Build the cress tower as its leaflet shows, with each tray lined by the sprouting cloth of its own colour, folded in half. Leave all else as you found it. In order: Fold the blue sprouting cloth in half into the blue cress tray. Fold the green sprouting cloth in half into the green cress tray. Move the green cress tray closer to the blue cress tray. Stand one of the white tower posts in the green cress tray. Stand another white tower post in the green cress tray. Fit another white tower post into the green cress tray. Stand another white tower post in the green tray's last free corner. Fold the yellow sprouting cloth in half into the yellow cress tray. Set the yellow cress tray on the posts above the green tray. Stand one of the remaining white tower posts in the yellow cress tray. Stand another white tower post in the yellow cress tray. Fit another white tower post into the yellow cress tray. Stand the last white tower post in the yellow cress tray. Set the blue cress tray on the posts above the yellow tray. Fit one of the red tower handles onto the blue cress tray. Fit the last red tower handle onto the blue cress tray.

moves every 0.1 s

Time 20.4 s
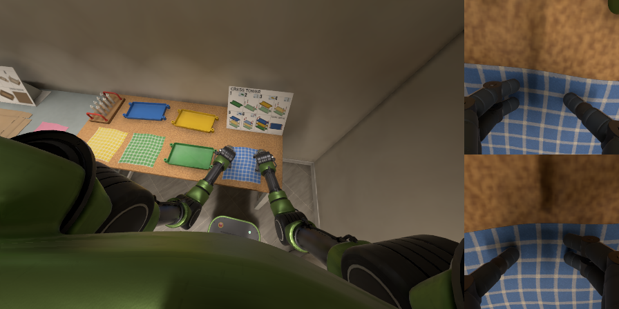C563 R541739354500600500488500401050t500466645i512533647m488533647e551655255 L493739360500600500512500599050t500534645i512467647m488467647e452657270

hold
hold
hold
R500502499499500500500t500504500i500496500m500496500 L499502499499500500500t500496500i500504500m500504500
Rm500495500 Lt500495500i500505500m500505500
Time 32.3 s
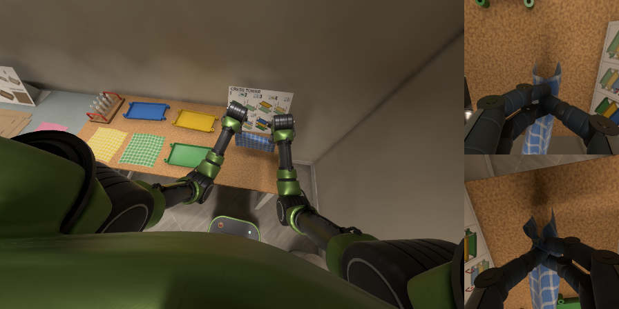C563 R555683370500600500477500403000t500498643i512511643m488506646e554647268 L508680381500600500523500597000t500506640i512502641m488505644e465647290

R500499499
hold
hold
hold
hold
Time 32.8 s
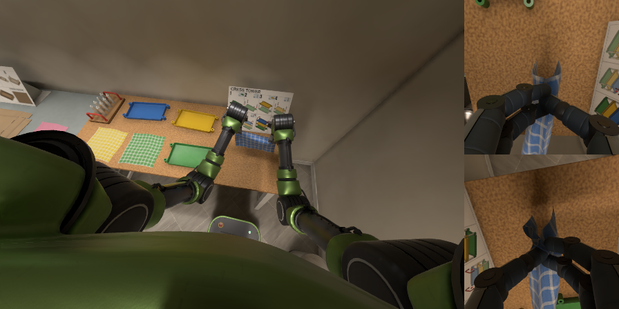C563 R554686371500600500477500403000t500498643i512511643m488506646e553651269 L507684382500600500523500597000t500506640i512502641m488505644e464650291

hold
Re500503503 Le501503503
Re500506504 Le502506503
Re500509505 L499498499e502509504
R500498499e500511505 Le502511505
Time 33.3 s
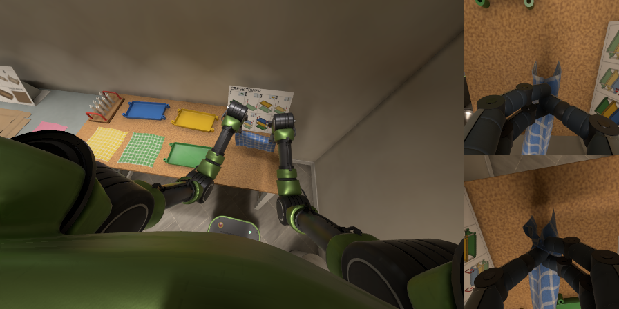C563 R554685371500600500477500403000t500498643i512511643m488506646e553651270 L507682382500600500523500597000t500506640i512502641m488505644e464650291

Re500513506 Le503513506
Re500515507 Le503515507
Re500517508 Le504517508
Re500519509 Le504519509
Re500521510 Le505520510
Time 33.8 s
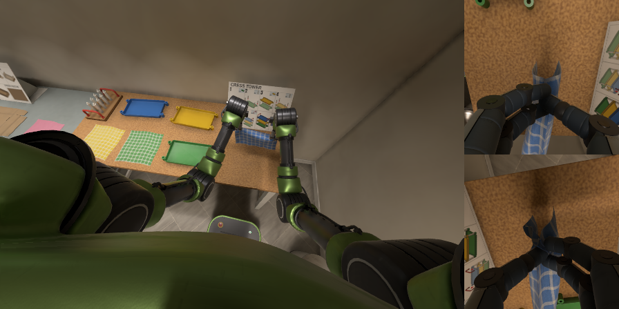C562 R556676372500600500479500402000t500498643i512511643m488506646e556649273 L509674382500600500522500598000t500506640i512502641m488505644e468648293

Re500522511 Le505521510
R500498499e500522512 Le506521511
Re500522513 Le506521511
Re500521513 Le506521512
Re500521513 Le506520512
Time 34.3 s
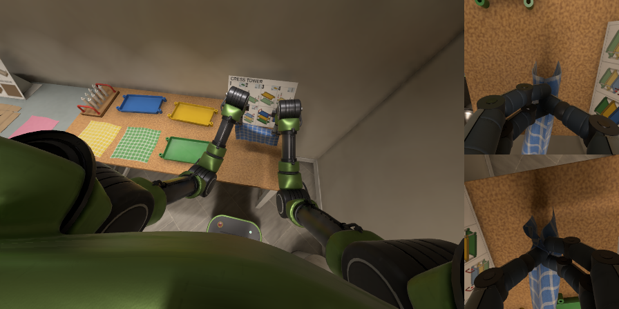C563 R554663370500600500478500402000t500498643i512511643m488506646e553645275 L507660381500600500522500598000t500506640i512502641m488505644e467644296

Re500520514 Le506520512
Re500520514 Le507519513
Re500520514 Le507519513
Re500519515 Le507519513
Re500519515 Le507518513
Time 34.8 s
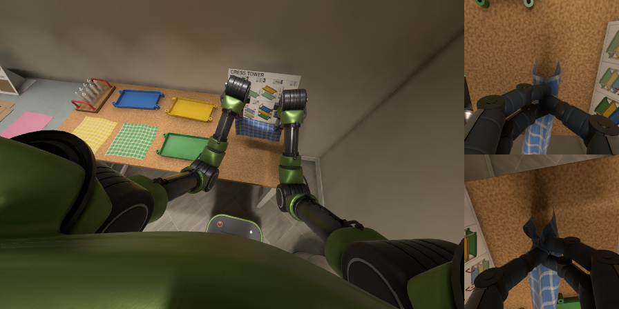C563 R556658369500600500476500403000t500498643i512511643m488506646e553648279 L510655382500600500525500597000t500506640i512502641m488505644e470647302

R500499499e500518515 Le507518513
Re500518515 L500499499e507517514
R500500499e500517515 Le507517514
Re500515514 Le506514512
Re500512512 Le505512510
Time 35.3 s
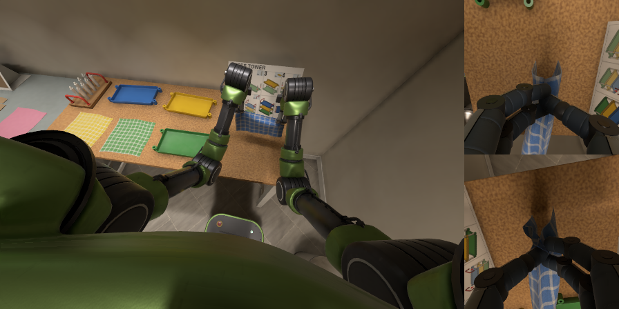C563 R557642369500600500478500402000t500498643i512511643m488506646e556640284 L511639380500600500522500597000t500506640i512502641m488505644e476638304

Re500509509 L499500499e504509508
Le503507507
R500500499
hold
hold
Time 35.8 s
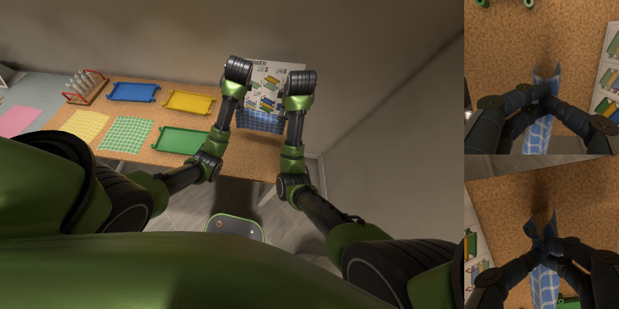C563 R555636370500600500478500402000t500498643i512511643m488506646e554637287 L508633381500600500522500598000t500506640i512502641m488505644e475636307

hold
hold
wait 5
B501503500
B502508501
B503515502
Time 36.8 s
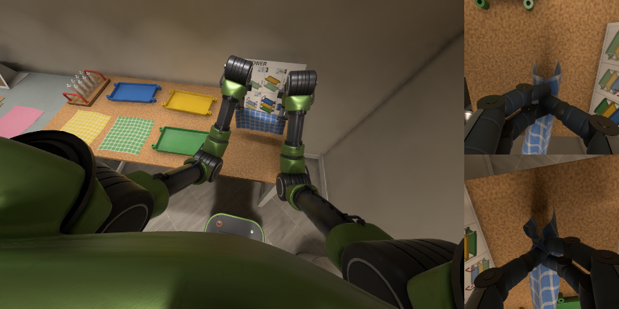C563 R555636370500600500478500402000t500498643i512511643m488506646e553637288 L508633381500600500522500598000t500506640i512502641m488505644e474636307

B504521503
B506528503
B507534504
B508539505
B509544506
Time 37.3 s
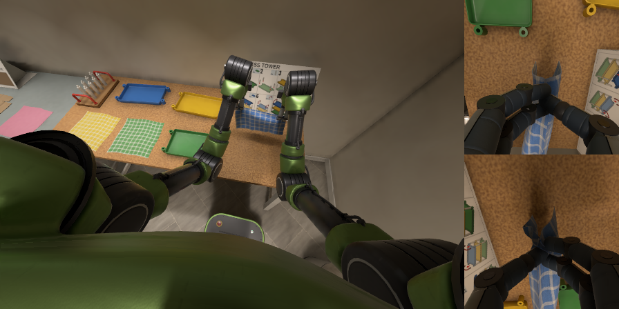C563 R551636372500600500478500403000t500498643i512511643m488506646e551637288 L504633383500600500523500597000t500506640i512502641m488505644e473635308

B510549506
B511554506
B512558507
B513562508
B513566508
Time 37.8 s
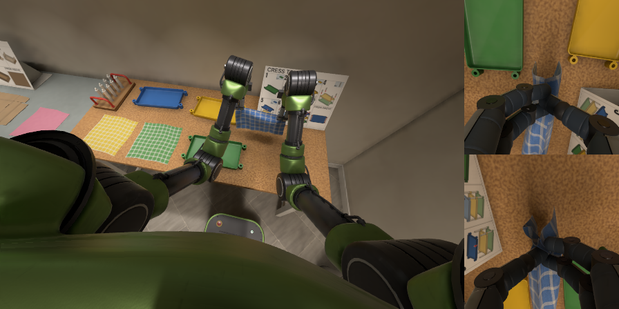C563 R554634373500600500478500402000t500498643i512511643m488506646e555635288 L506631383500600500522500598000t500506640i512502641m488505644e476634308

B514569508
B515571509
B515573509
B515575509
B515576509
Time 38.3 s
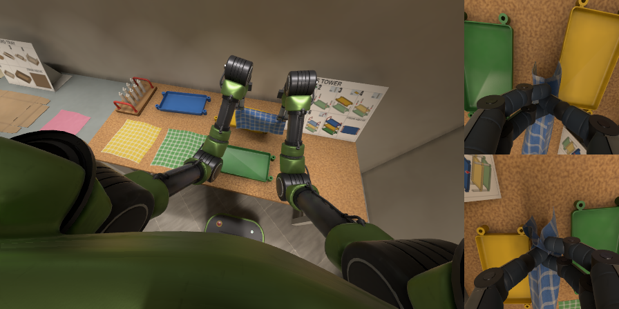C562 R547636373500600500477500403000t500498643i512511643m488506646e549637289 L500634384500600500523500597000t500506640i512502641m488505644e470636309

B516576510
B515576510
B515576509
B515575509
B515573509
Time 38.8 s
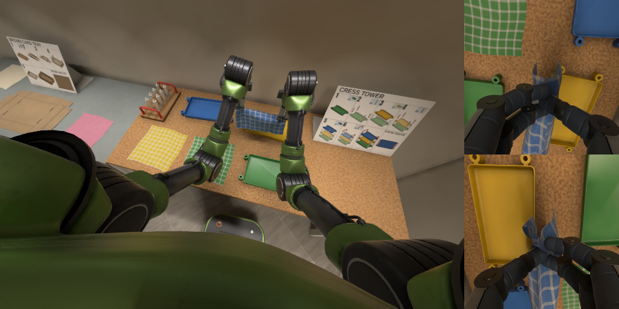C563 R551640369500600500478500403000t500498643i512511643m488506646e553641285 L504637380500600500523500597000t500506640i512502641m488505644e474639305

B515571509
B514568508
B513565508
B512561508
B512557507
